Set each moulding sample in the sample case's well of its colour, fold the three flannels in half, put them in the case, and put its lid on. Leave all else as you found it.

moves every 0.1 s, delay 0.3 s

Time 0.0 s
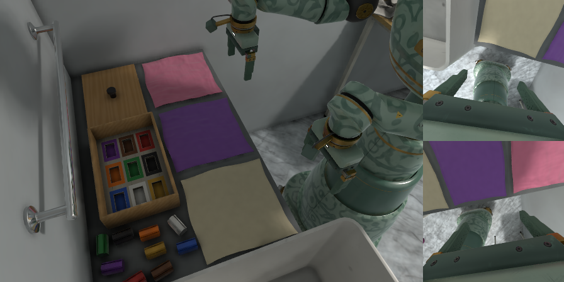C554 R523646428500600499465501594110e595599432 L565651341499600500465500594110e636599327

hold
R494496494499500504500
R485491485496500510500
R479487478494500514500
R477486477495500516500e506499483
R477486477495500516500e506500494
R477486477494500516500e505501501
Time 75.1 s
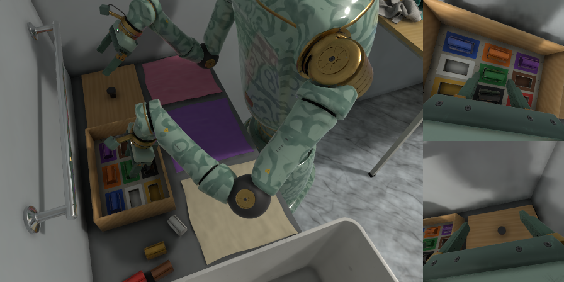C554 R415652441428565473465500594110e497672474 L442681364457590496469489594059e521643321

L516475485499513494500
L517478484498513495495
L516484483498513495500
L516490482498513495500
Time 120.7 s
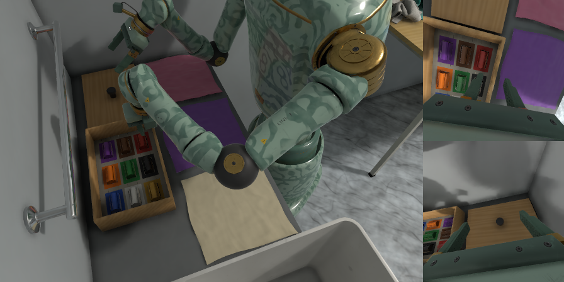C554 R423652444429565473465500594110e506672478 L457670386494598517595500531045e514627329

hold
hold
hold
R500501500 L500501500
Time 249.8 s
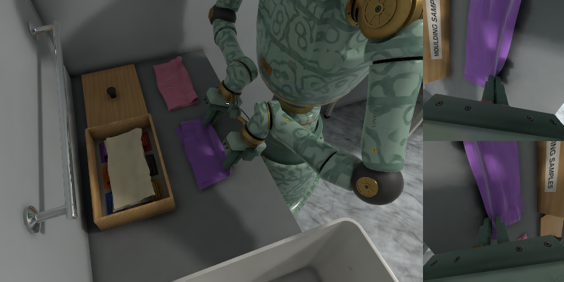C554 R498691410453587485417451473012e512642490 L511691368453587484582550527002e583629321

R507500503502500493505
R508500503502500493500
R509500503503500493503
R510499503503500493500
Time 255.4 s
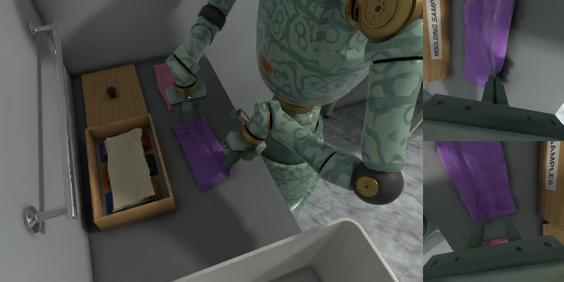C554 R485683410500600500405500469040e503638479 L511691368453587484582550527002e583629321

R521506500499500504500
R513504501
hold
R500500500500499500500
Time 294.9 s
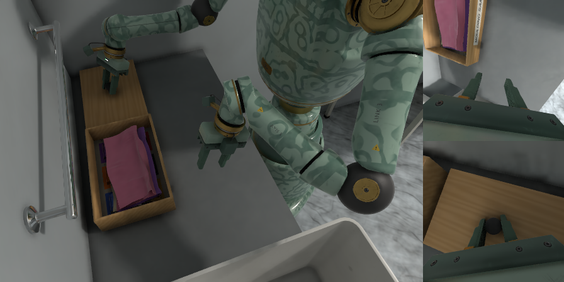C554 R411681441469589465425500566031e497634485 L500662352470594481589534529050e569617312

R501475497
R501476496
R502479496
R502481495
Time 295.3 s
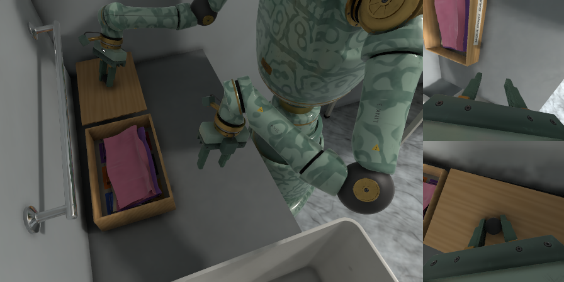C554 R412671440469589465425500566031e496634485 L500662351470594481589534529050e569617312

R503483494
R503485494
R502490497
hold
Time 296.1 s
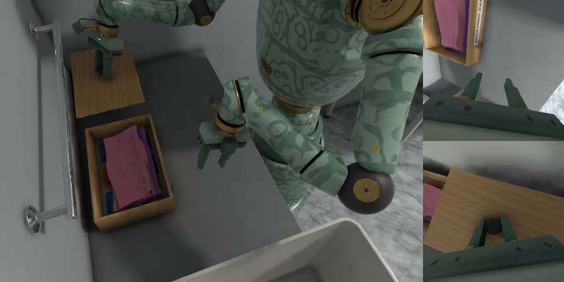C554 R413660437469588465425500566031e494632482 L500662352470594481589534529050e569617312

R508492481
R510492475
R510493474
R511495471e505500481
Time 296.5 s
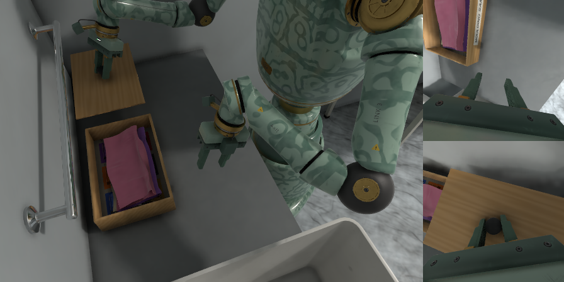C554 R414659434469589465425500566031e494632481 L500662352470594481589534529050e569617312

R512497468
R514498463
R515499459
R516499455499500500500
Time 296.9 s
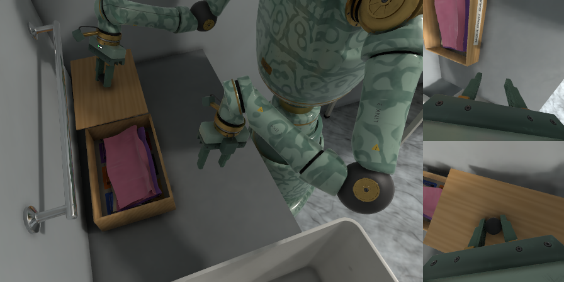C554 R418657422469589465425500566031e496632474 L500662352470594481589534529050e569617312

R517500453
R518500453
R518500454
R517501457
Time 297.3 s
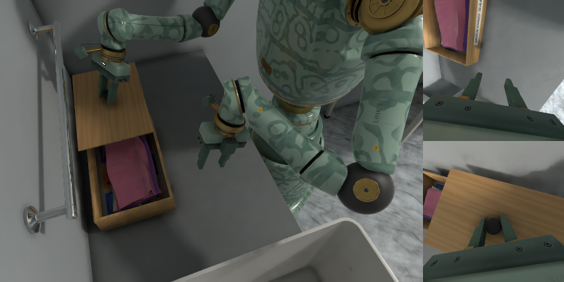C554 R424658403469589465425500567031e498631464 L500662351470594481589534529050e569617312

R515501461
R513501467e497489486
R511502472e495490491
R510503476e497491490
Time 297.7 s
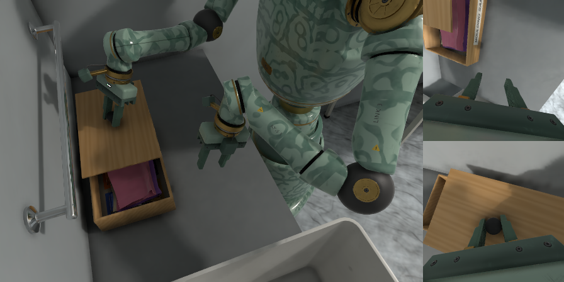C554 R432659383469589465425500567031e499627453 L500662351470594481589534529050e569617312

R509504478e497490491
R508506481e495490493
R507507483e497491492
R506509486e500492491
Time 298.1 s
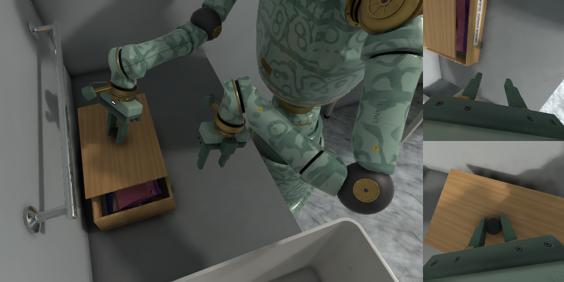C554 R437661370469588465425500567031e498621446 L500662351470594481589534529050e569617312

R505508488e501493492
R503504494500500501500e501496495
Re501499499
hold
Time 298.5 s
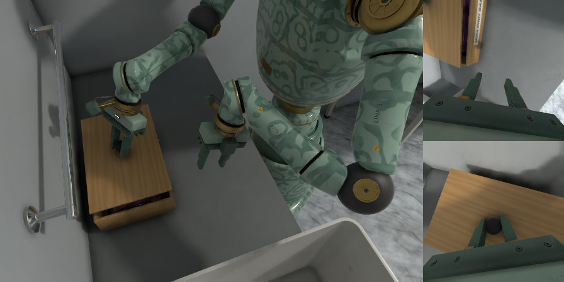C554 R439665364469588465425500567031e497618443 L500662351470594481589534529050e569617312

hold
R501500500
R500502500500501500500
R500503500
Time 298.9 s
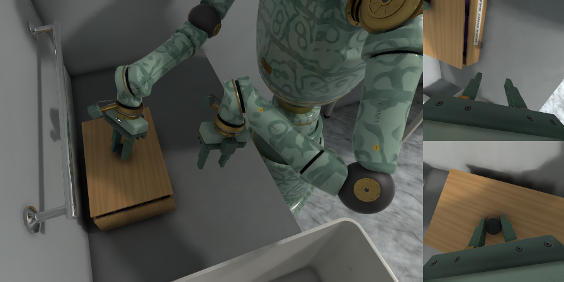C554 R439666363469588465425500567031e497617442 L500662351470594481589534529050e569617312

R500503500
R501503501
R501503501
R500503501
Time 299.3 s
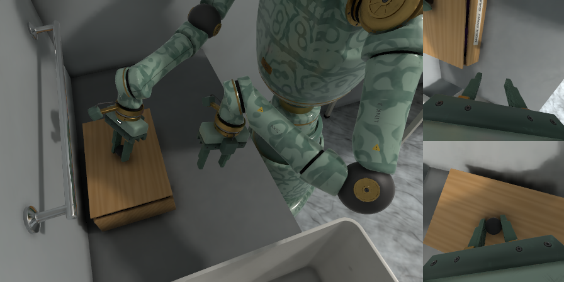C554 R439667362468588465426500567031e497617442 L500662351470594481589534529050e569617312

R500503500
hold
hold
hold
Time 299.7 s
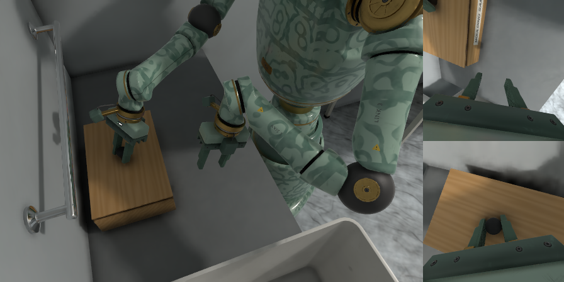C554 R439670363468588465426500567031e497617442 L500662351470594481589534529050e569617312

R500499501
hold
R500500501
R500500500
R500501500
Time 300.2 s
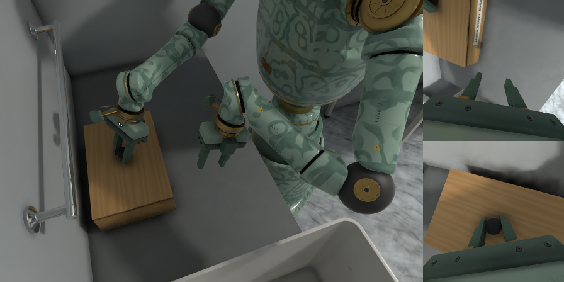C554 R439670363468588465426500567031e497617441 L500662351470594481589534529050e569617312

R501501500
R501501501
R501501501
R500501500
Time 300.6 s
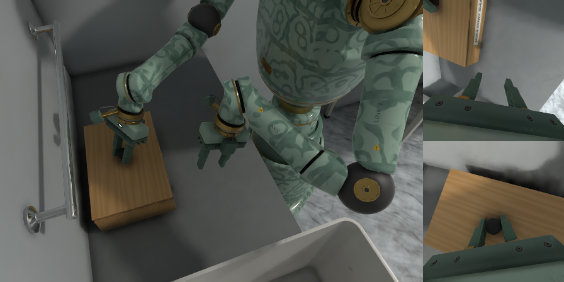C554 R439671363468588465426500567031e497616441 L500662351470594481589534529050e569617312

R500502500
R500503500
R500505501
hold
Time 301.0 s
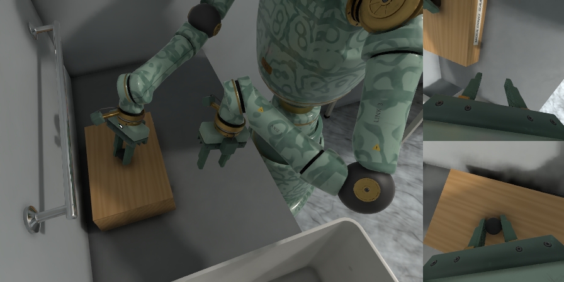C554 R439672363468588465426500567031e497616441 L500662352470594481589534529050e569617312

hold
R500506501
R500507501
R500508501
R500510501
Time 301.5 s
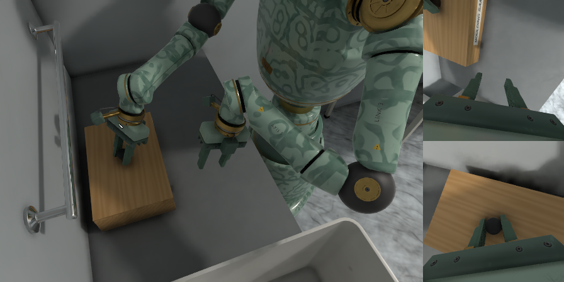C554 R439672363468588465426500567031e497616441 L500662352470594481589534529050e569617312

R500511501
R500512501
R500513501
R500514501
hold
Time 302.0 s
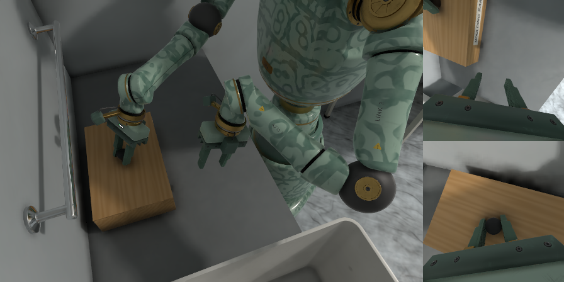C554 R439672362468588465426500567031e497616441 L501662352470594481589534529050e569617312

hold
R500511501
R500508501
R500506501
R500503501
R500501501
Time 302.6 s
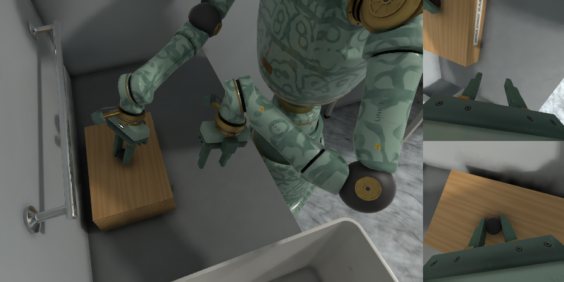C554 R439672362468588465426500567031e497616441 L500662352470594481589534529050e569617312

R501499500
R501498500
R500497500
R500496500
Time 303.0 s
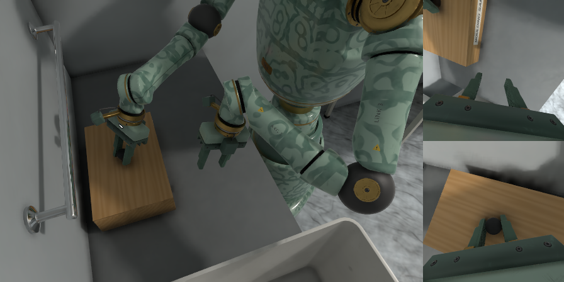C554 R439672363468588465426500567031e497617441 L500662351470594481589534529050e569617312

R501496500
hold
R500498501
hold
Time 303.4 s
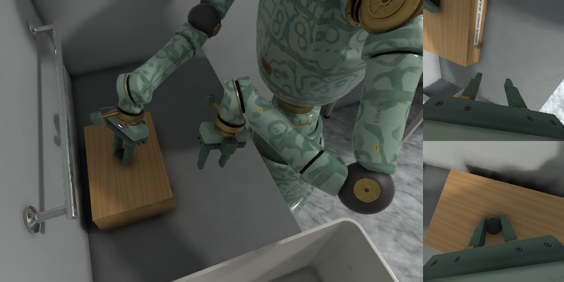C554 R439671362468588465426500567031e497616441 L500662351470594481589534529050e569617312

hold
R501495500
R501492500
R501492501
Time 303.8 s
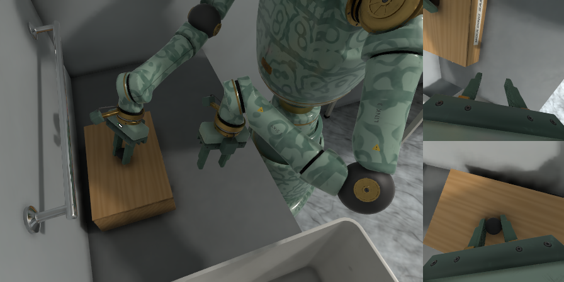C554 R439671363468588465426500567031e497617441 L500662351470594481589534529050e569617312

R501493500
R501495500
hold
hold
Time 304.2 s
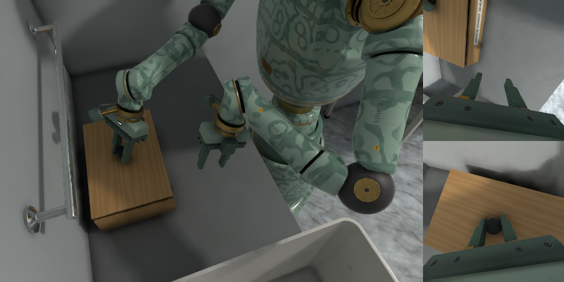C554 R439668363468588465426500567031e498617442 L500662351470594481589534529050e569617312

R500500501
R500501501
R500502500
R501503500
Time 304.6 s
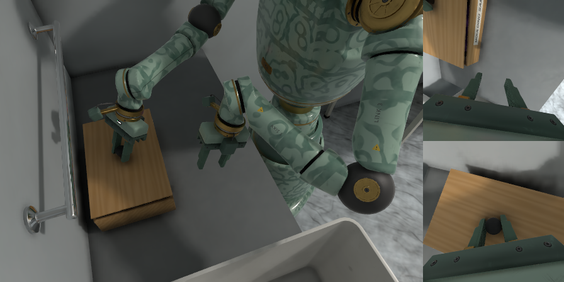C554 R439668362468588465426500567031e498617442 L500662351470594481589534529050e569617312

R501504500
R501504501
R500503500
R500504501
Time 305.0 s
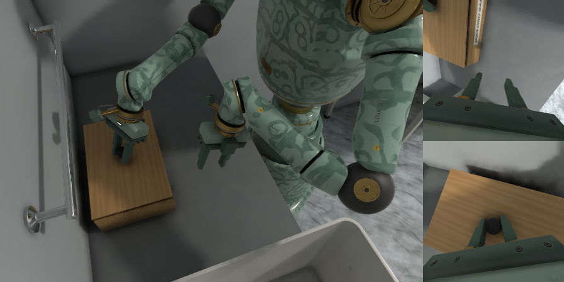C554 R439670363468588465426500567031e498617441 L500662351470594481589534529050e569617312

R501503500
R501503500
R501504501
R501506501
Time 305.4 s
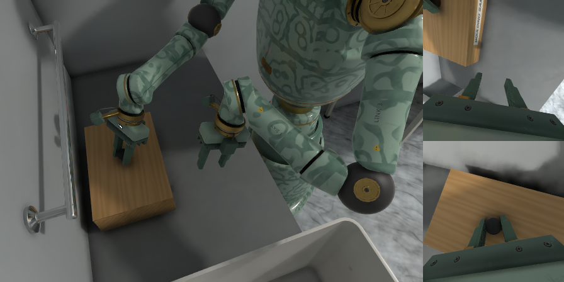C554 R439672362468588465426500567031e497616441 L500662351470594481589534529050e569617312

R501508501
R501510501
R501512501
R501514501
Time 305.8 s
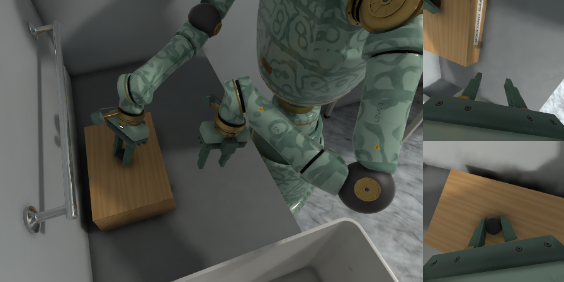C554 R439672362468588465426500567031e497616441 L500662352470594481589534529050e569617312

R501516501
hold
hold
R501513501
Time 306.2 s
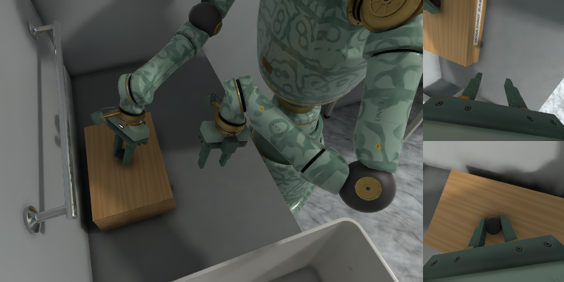C554 R439672362467587464426500567031e497616441 L501661352470594481589534529050e569617312

R501509501
R501506501
R501504501
R501502501
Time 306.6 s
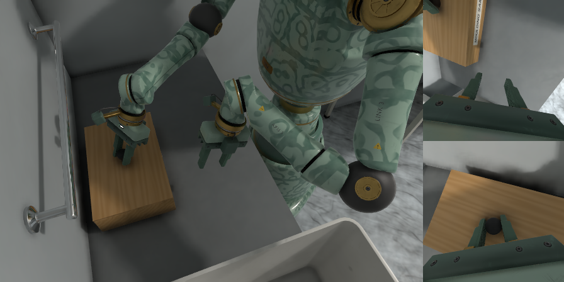C554 R439672362467588465426499567031e498616441 L501662352470594481589534529050e569617312

R501500500
R501499500
R501498500
R501497500
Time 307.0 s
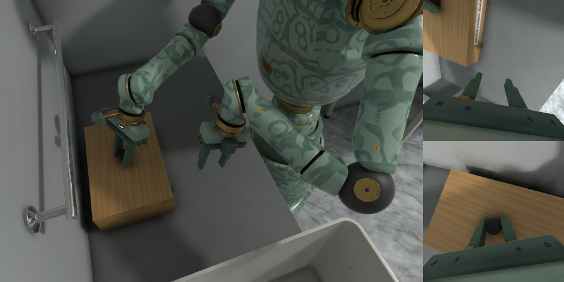C554 R439672362468588465426499567031e498617441 L500662351470594481589534529050e569617312

hold
hold
hold
hold
